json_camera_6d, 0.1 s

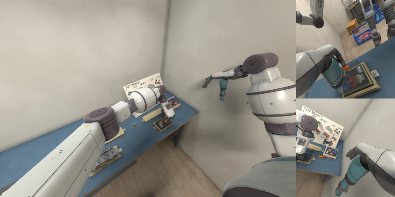R 423 -47 647, 0 77 64, -33 -60 73, 119, tips 21 -14 152, 30 130 154, 6 130 155. L 151 180 792, 6 75 66, -63 -48 61, 0, tips 24 -43 133, 27 -72 135, 8 -55 79. Base. Camera 708, 0 -77 -64
{"right": {"position": [0.423, -0.047, 0.647], "rotation": [-0.944, 0.211, -0.254, -0.330, -0.602, 0.727], "gripper": 0.119, "thumb": [0.021, -0.014, 0.152], "index": [0.030, 0.130, 0.154], "middle": [0.006, 0.130, 0.155]}, "left": {"position": [0.151, 0.180, 0.792], "rotation": [-0.776, 0.448, -0.445, -0.628, -0.482, 0.611], "gripper": 0.000, "thumb": [0.024, -0.043, 0.133], "index": [0.027, -0.072, 0.135], "middle": [0.008, -0.055, 0.079]}, "base": [0.000, 0.000, 0.000]}

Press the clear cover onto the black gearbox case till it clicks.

{"right": {"position": [0.423, -0.047, 0.647], "rotation": [-0.944, 0.210, -0.254, -0.330, -0.601, 0.728], "gripper": 0.119, "thumb": [0.021, -0.014, 0.152], "index": [0.030, 0.130, 0.154], "middle": [0.006, 0.130, 0.155]}, "left": {"position": [0.150, 0.184, 0.795], "rotation": [-0.776, 0.448, -0.445, -0.628, -0.483, 0.609], "gripper": 0.000, "thumb": [0.025, -0.047, 0.131], "index": [0.028, -0.067, 0.132], "middle": [0.008, -0.055, 0.079]}, "base": [0.000, 0.000, 0.000]}
